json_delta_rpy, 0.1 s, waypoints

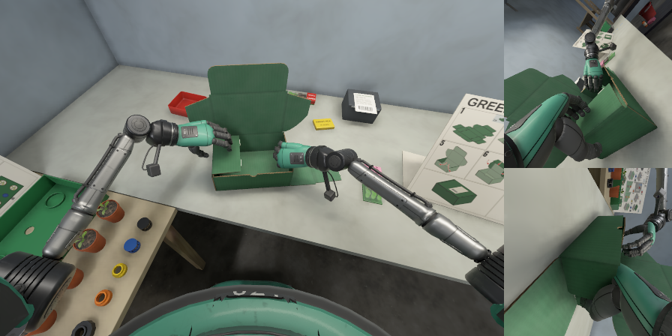R 537 -93 32, 75 7 -66, -12 99 -3, 0, tips 15 36 122, 20 48 124, 4 47 124, -12 48 122, -27 48 109. L 503 121 93, 31 -29 -90, -13 93 -34, 61, tips 15 -9 124, 21 -86 125, 4 -85 125, -12 -85 121, -27 -85 109. Base. Head 1 51. Camera 103 2 570, 58 1 -81, 2 -100 0

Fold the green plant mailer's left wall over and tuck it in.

{"right": {"position": {"x": -0.4, "y": -0.8, "z": -4.4}, "rotation": {"roll": 0.1, "pitch": 0.1, "yaw": 0.0}, "thumb": {"thumb_x": 4.0, "thumb_y": 28.2, "thumb_z": -13.2}, "index": {"index_x": -0.4, "index_y": -14.3, "index_z": -7.4}, "middle": {"middle_x": 0.8, "middle_y": -11.3, "middle_z": -7.0}, "ring": {"ring_x": 0.6, "ring_y": -1.9, "ring_z": -1.2}, "little": {"little_x": 0.0, "little_y": -0.1, "little_z": 0.0}}, "left": {"position": {"x": 4.2, "y": -9.3, "z": -9.1}, "rotation": {"roll": 0.4, "pitch": 0.7, "yaw": -0.3}, "grip": 0.52, "thumb": {"thumb_x": 0.0, "thumb_y": -5.0, "thumb_z": 0.0}, "index": {"index_x": -0.1, "index_y": 6.9, "index_z": 0.0}, "middle": {"middle_x": 0.0, "middle_y": 6.6, "middle_z": 0.0}, "ring": {"ring_x": 0.0, "ring_y": 6.5, "ring_z": 0.0}, "little": {"little_x": 0.0, "little_y": 5.0, "little_z": 0.0}}, "base": {"forward": 0.0, "left": 0.1, "turn_left": 0.0}, "head": {"pan": 0.4, "tilt": -0.4}}
